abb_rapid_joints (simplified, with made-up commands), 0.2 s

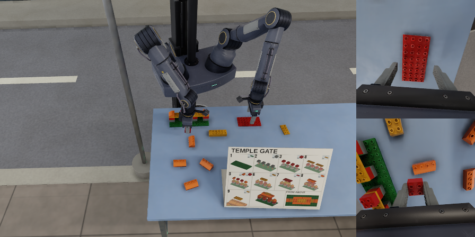R joints 7 36 10 115 -45 38 -24, 411 -198 85, 0 0 -100, 89 -45 0, 30. L joints 0 45 3 110 -42 34 -70, 432 168 50, 0 0 -100, -94 35 0, 78. Torso joints 516. Base. Camera 1194 -519 1185, -60 21 -77, 35 94 -2
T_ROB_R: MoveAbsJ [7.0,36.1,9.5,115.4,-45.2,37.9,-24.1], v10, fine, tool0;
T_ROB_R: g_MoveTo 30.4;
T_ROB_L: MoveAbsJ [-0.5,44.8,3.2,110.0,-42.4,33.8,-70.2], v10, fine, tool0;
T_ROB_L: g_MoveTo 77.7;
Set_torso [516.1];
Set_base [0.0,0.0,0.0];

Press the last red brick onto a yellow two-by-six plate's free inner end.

T_ROB_R: MoveAbsJ [0.6,33.8,9.0,123.8,-47.8,35.0,-17.0], v300, fine, tool0;
T_ROB_R: g_MoveTo 0.3;
T_ROB_L: MoveAbsJ [-0.7,44.9,3.0,110.0,-42.5,33.7,-69.9], v10, fine, tool0;
Set_base [0.0,-0.1,0.0];
